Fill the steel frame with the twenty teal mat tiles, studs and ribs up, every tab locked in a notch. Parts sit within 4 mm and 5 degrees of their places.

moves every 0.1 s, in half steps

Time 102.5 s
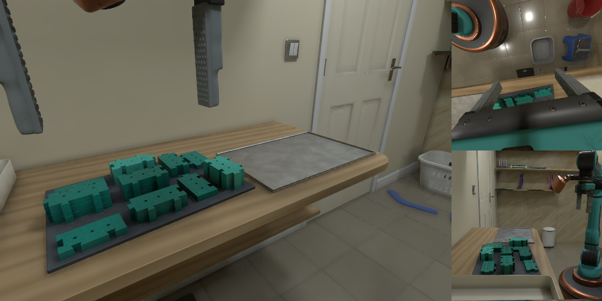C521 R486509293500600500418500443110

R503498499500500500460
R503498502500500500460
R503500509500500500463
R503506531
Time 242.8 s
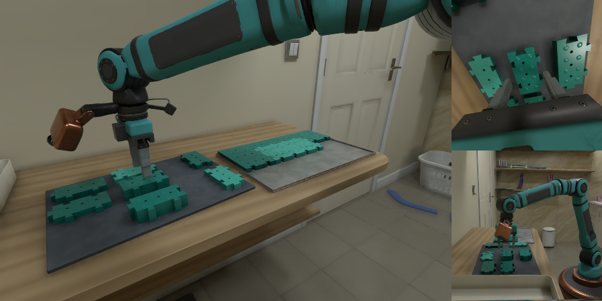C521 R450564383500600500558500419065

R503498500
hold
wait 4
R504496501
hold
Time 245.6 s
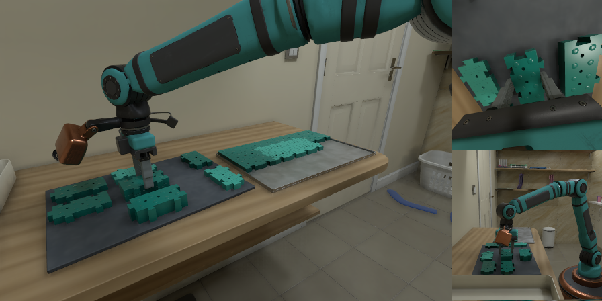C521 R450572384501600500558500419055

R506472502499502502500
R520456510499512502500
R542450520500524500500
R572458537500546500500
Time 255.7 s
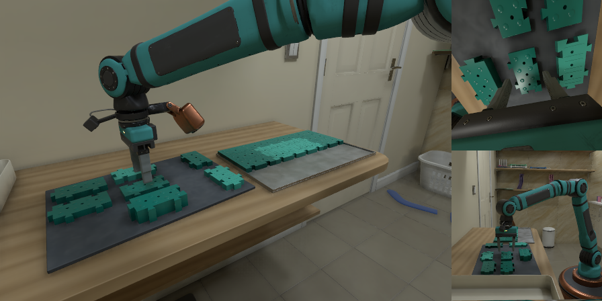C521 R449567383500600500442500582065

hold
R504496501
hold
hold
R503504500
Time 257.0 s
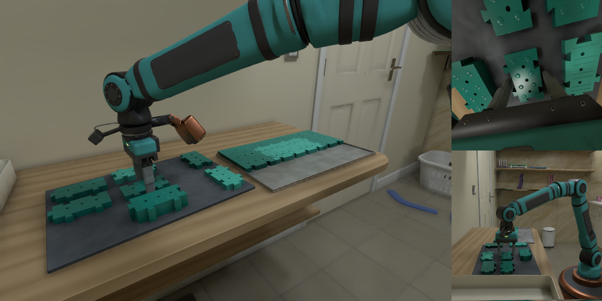C521 R450575383501600500442500581065

hold
R502498501502500501482
hold
hold
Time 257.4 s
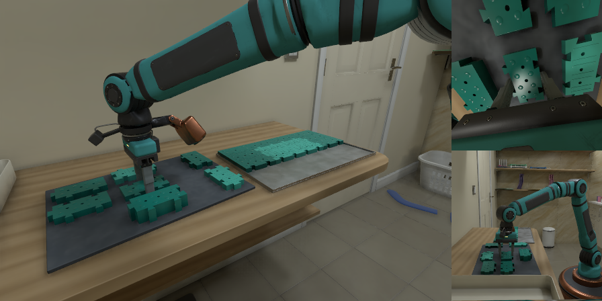C521 R450575384500600500442500581055

hold
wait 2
R503484500
R507470500500498500500
R523450506500488500500
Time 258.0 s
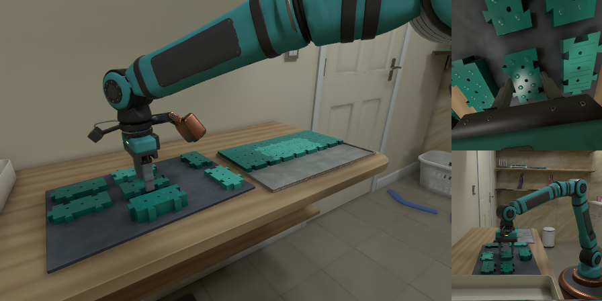C521 R450573384500600500441500581055

R543440516499476502500
R576440532499458502500
R606450544500440500500
R628470554500428500500
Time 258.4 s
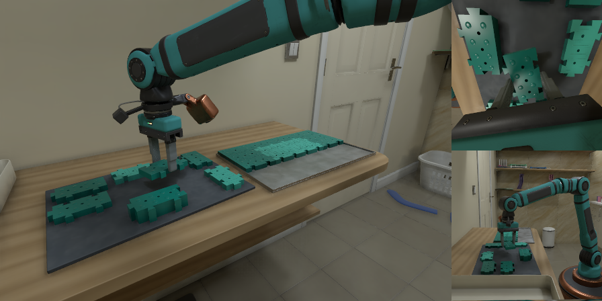C521 R465563390500600500420500560055

R640486558502422499500
R643494560502420499500
R645496561502418499500
R645496562502418499500
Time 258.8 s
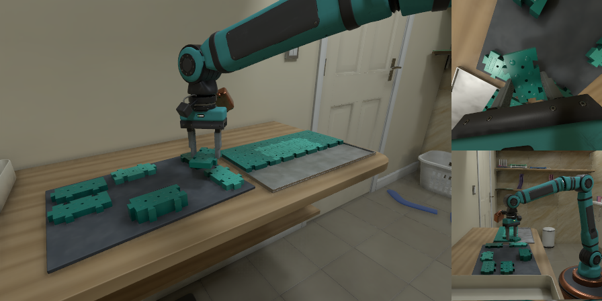C521 R490562401500600500401500512055

R646498560502418500500
R645498560502418500500
R646498562500416500500
R644498561500416500500
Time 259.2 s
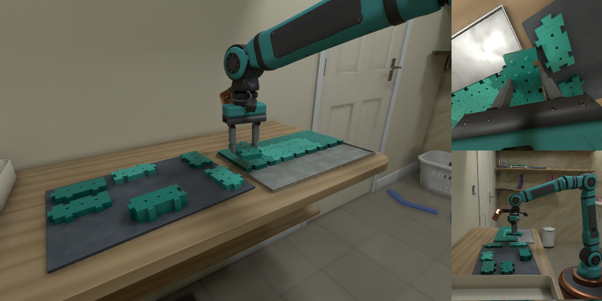C521 R517562412500600500408499460055

R644498560501418498500
R645496560503418499500
R645496561501418498500
R645496560501418499500
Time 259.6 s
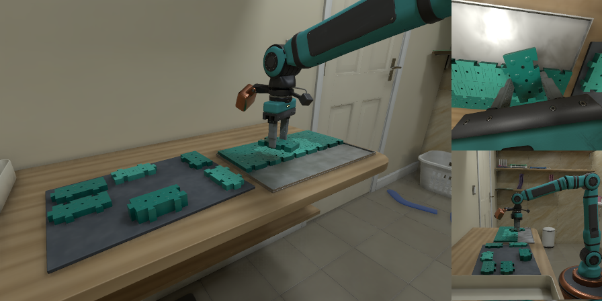C521 R543562424500600500441500419055

R644498560502418499500
R644498560502416499500
R643498562499416498500
R645498562499418498500
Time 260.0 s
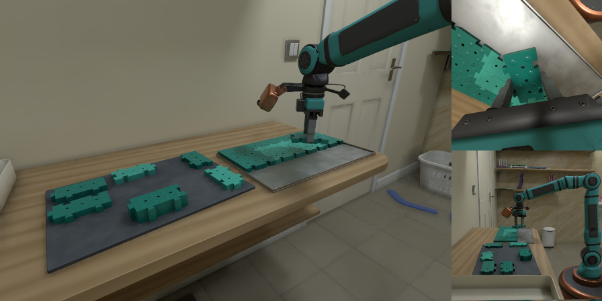C521 R569562435499600500491500400055

R643500560500418498500
R638506558502422498500
R627516553500428498500
R601524544500442498500
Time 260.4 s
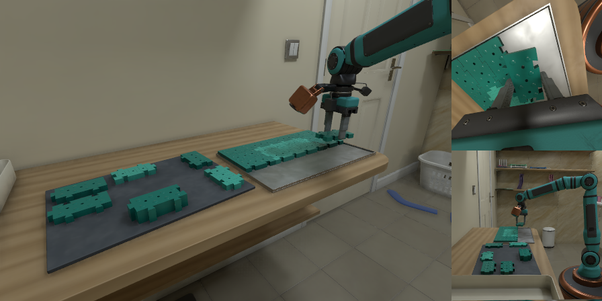C521 R594564445499600500539500408055

R571528532501458498500
R539524516502478496500
R517520507501490498500
hold
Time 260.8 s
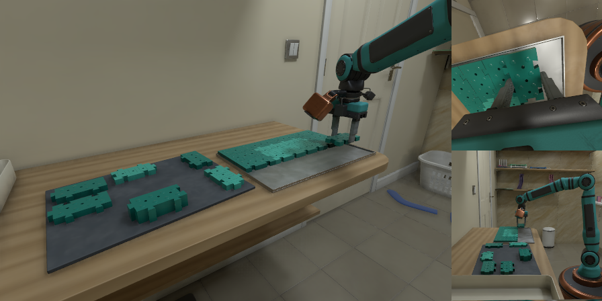C521 R601569449500600500552500414055

R500504500500500500500
R499498497
hold
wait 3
R496498495
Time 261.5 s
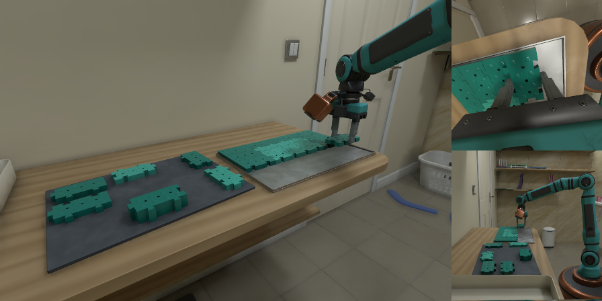C521 R601569449500600500551500414055

hold
hold
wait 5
R499500497
R499504497500498500500
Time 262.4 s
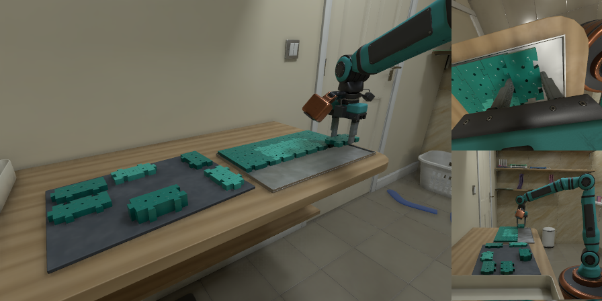C521 R600570448500600500551500414055

R499508497
R498510499500498500500
R498510499
R499508497
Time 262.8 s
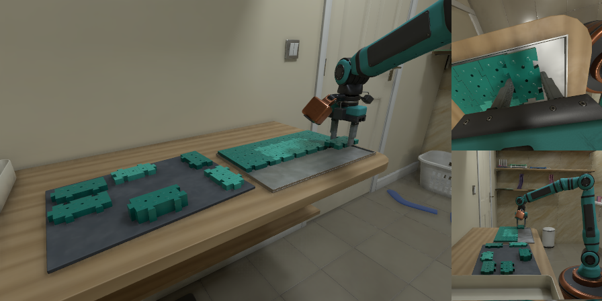C521 R600572448500600500552500415055

R499508497
R499506497
hold
hold
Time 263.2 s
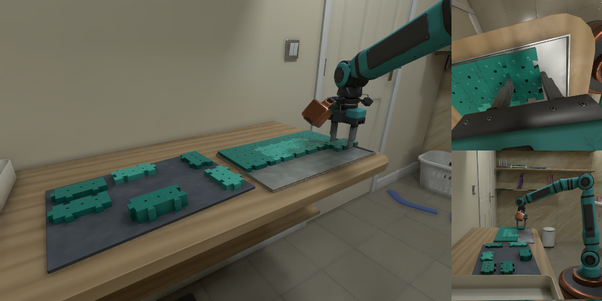C521 R600574448500600500552500415055

hold
R501498498500500500510
hold
hold
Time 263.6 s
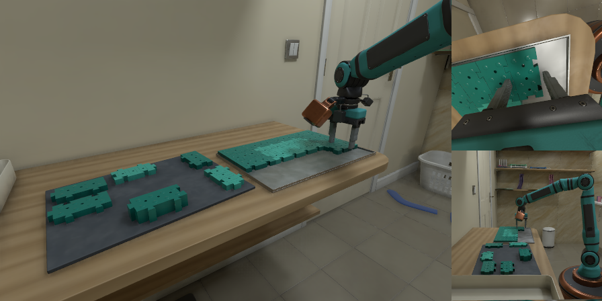C521 R600574448500600500552500415065

hold
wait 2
R499486497
R495474497
R479458492
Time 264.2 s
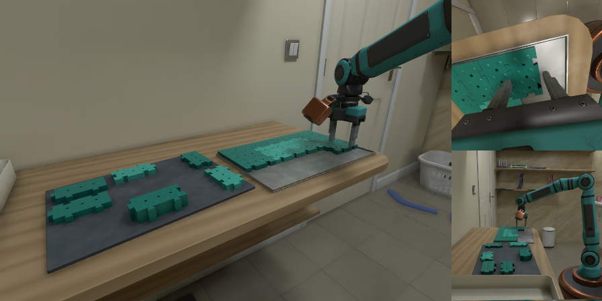C521 R600572448500600500552500415065

R457454485
R425464477500498500500
R396478471
R372490463
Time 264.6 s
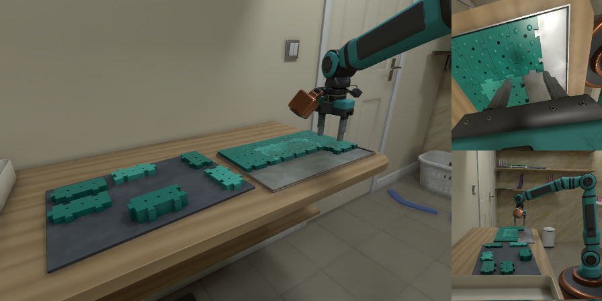C521 R585566445500600500553500415065

R360494460500498500500
R357496457
R356498459
R355498459501498503500
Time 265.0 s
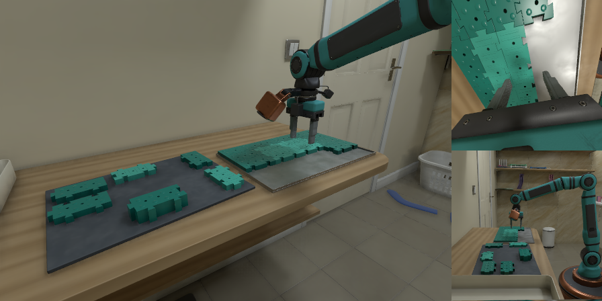C521 R559565437501600500554499416065

R355500459
R355498459
R355498458499498502500
R355498458
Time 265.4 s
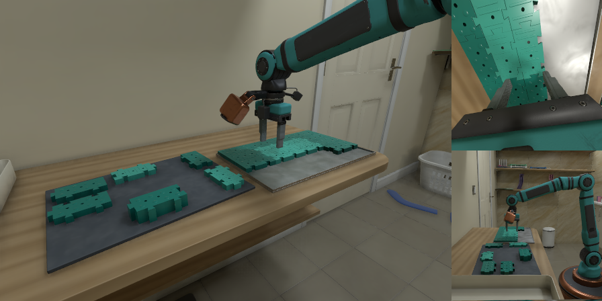C521 R533565430501600500555499416065

R354498460
R356498460501498503500
R356500460
R356500460
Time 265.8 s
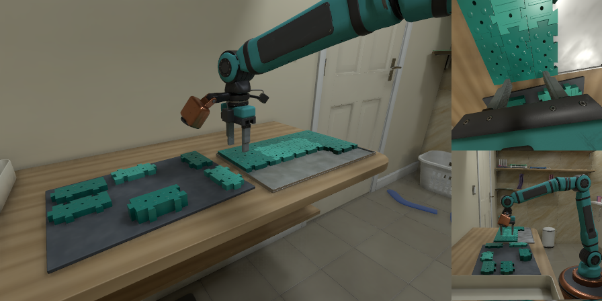C521 R506565423501600500555500417065

R356500459499498502500
R356498459
R355498460
R356498460499498502500
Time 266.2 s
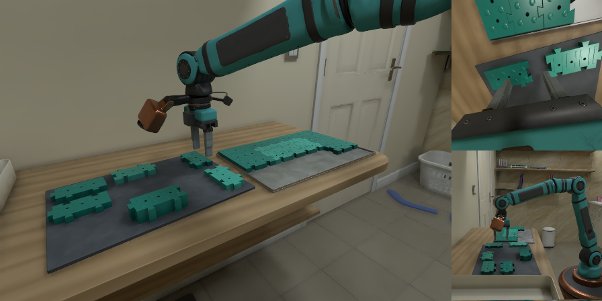C521 R483565417501600500556500417065

R356500460
R357500460501498503500
R359498461502498501500
R364498461
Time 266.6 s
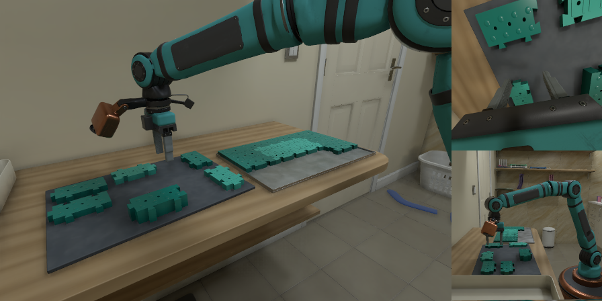C521 R453565408501600500557500418065

R373500465499498502500
R401504474499498502500
R431506483
R464506489
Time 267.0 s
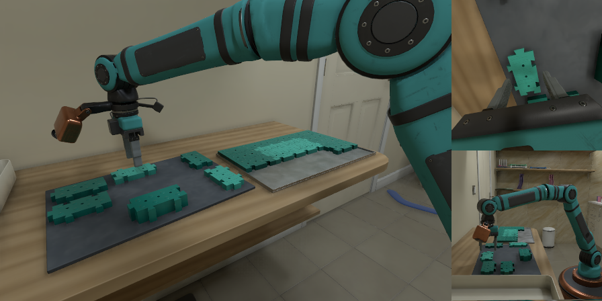C521 R436567404501600500558500419065

R486506495
R498502499
hold
hold
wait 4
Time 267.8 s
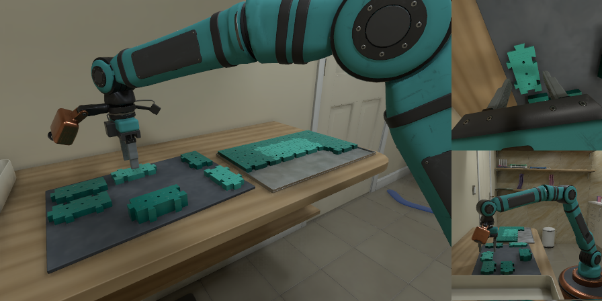C521 R435567403500600500558500419065

R504496501
R506496502
hold
hold
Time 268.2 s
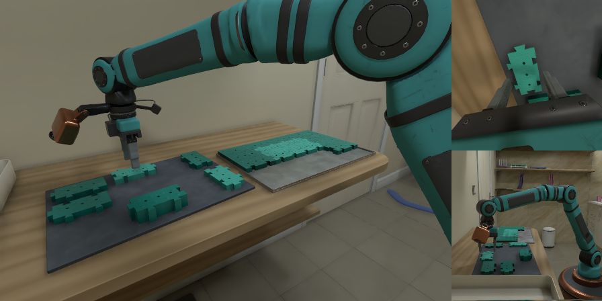C521 R435567404500600500558500419065

hold
R503504500
R503512500
R503520500
R503524500
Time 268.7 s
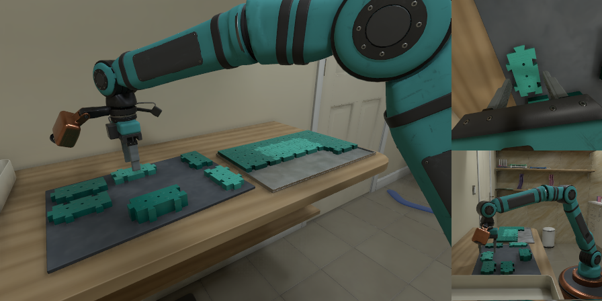C521 R435570404500600500558500419065

R503524500
R503522500
R503516500
R503512500
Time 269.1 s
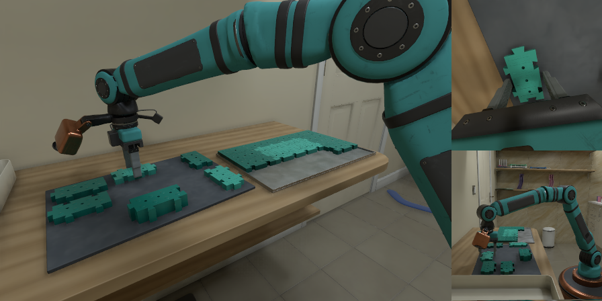C521 R435574404500600500558500419065

hold
hold
hold
R503496500500500500482
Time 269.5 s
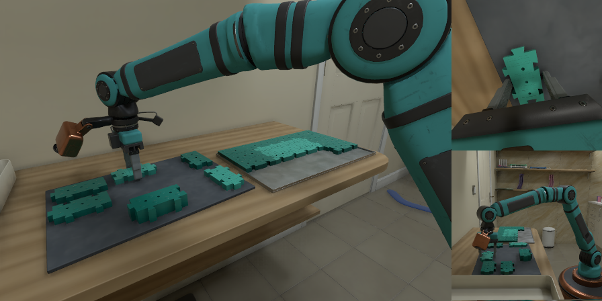C521 R435575404500600500558500419065

hold
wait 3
R500496500500500500490
hold
hold
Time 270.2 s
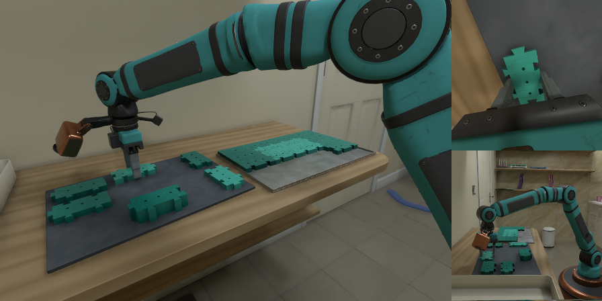C521 R435575404500600500558500419055

hold
R506486499
R507472500
R522456504
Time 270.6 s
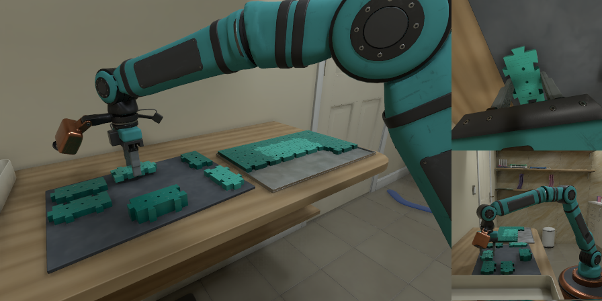C521 R435574404501600500558500419055

R543450509
R580458515
R611470523500502500500
R633484527
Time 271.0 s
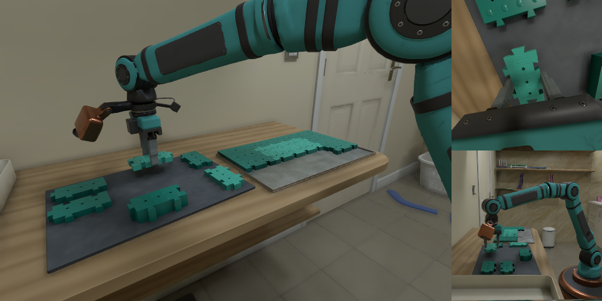C521 R451566407500600500558500418055

R643492530500504500500
R647496530
R649496531
R649496530500502500500
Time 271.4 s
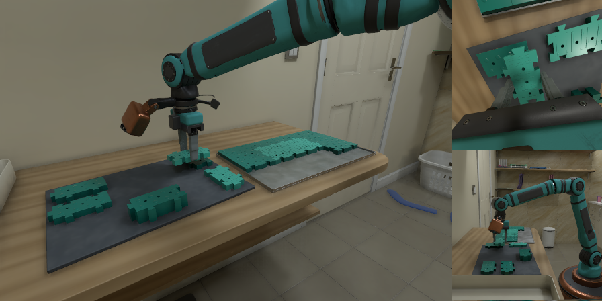C521 R474566412500600500557500418055

R648496531
R648498531501502498500
R649498533501502498500
R650496531501504498500
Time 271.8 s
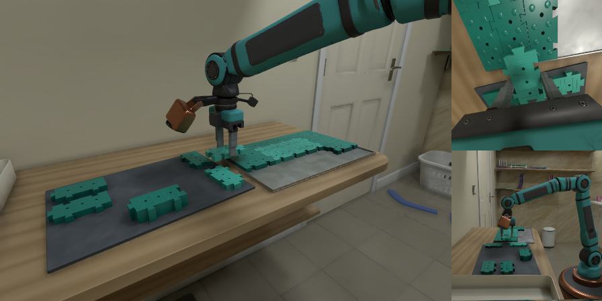C521 R504566419499600500555500417055

R650496531
R649496531
R649498532501502498500
R649498532
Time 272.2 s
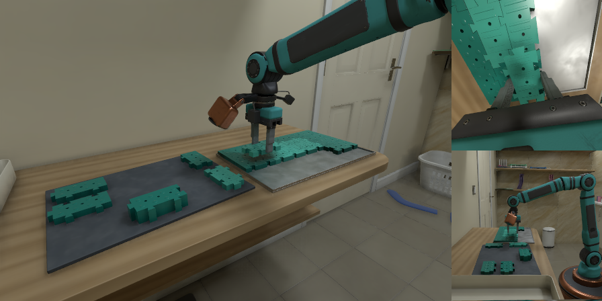C521 R528566424499600500554500416055

R649496531499504497500
R649496531
R648496532
R642498529501502498500
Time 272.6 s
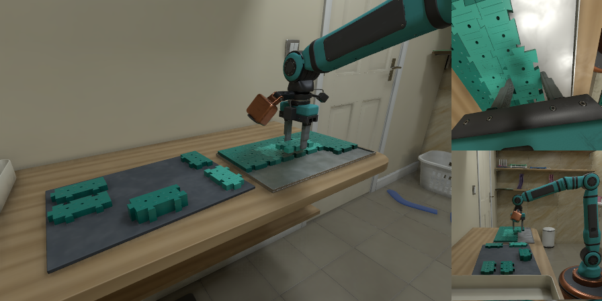C521 R558566430499600500553500415055

R631502527
R604508522501502498500
R575512515
R541512509
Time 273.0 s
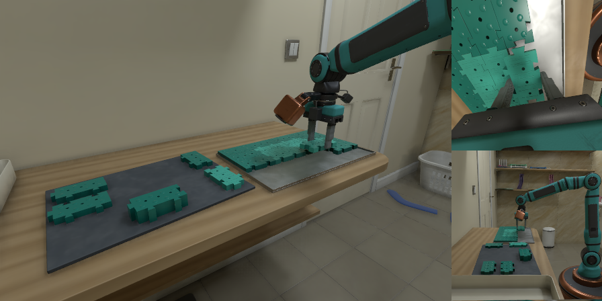C521 R576568434499600500552500415055

R517510503
hold
hold
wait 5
R499498497
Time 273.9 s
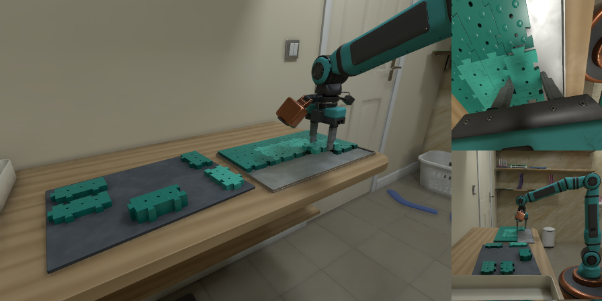C521 R577569434500600500552500415055

R498498496
hold
hold
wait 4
R500500500
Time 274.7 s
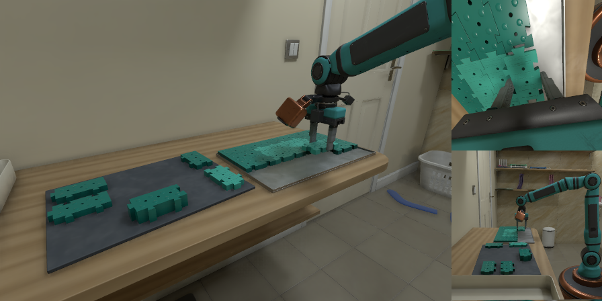C521 R577570434500600500552500415055

R502504501
R503508502
R504510500
R503510499
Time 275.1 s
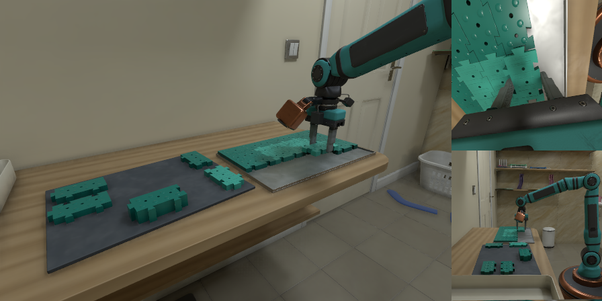C521 R577571435500600500552500415055

R501510498
R501510498
R499508497
hold
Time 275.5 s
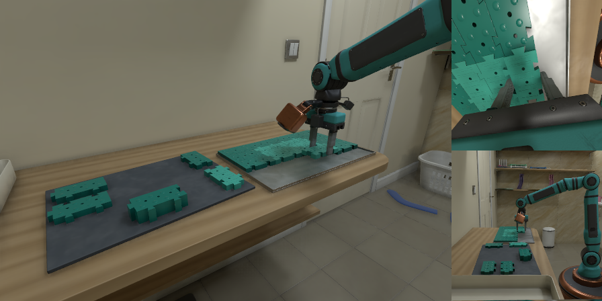C521 R577574435500600500552500415055

hold
R501498498
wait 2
R498498499500502500510
hold
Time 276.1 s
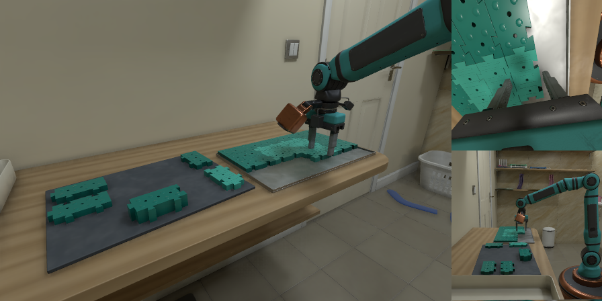C521 R577574435500600500551500414065

hold
R501498498
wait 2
R499486497
R496474495500502500500
R483458490500510500500
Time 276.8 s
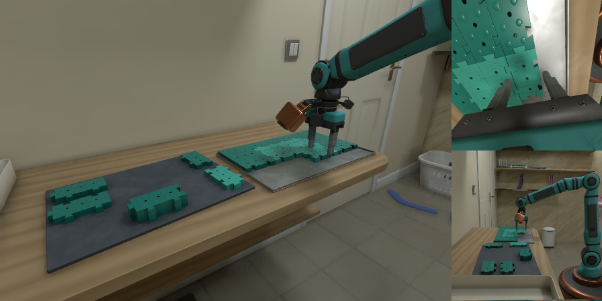C521 R577572434500600500551500414065

R463454480500520500500
R433464464500536500500
R404478450500550500500
R383490439500562500500
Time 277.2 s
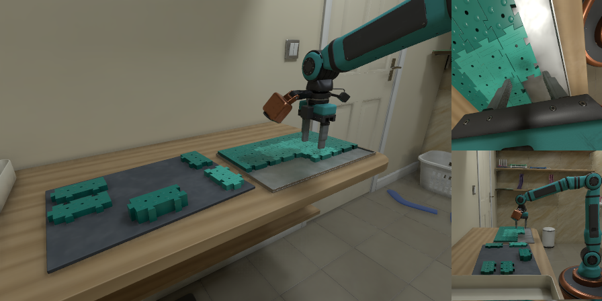C521 R569566430500600500537500407065

R372494435500568500500
R368498432502572500500
R367498431502572502500
R368500431500572502500
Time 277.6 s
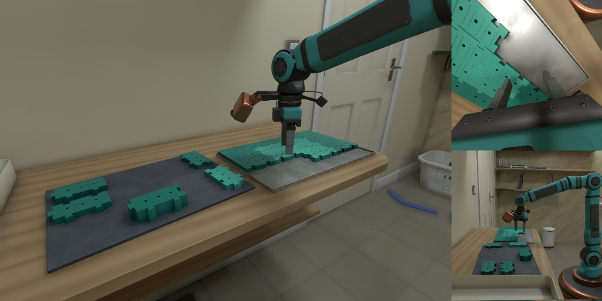C521 R543565417501600500488501401065

R370498432500570502500
R367498432500570502500
R368498432501570502500
R373500435499568503500
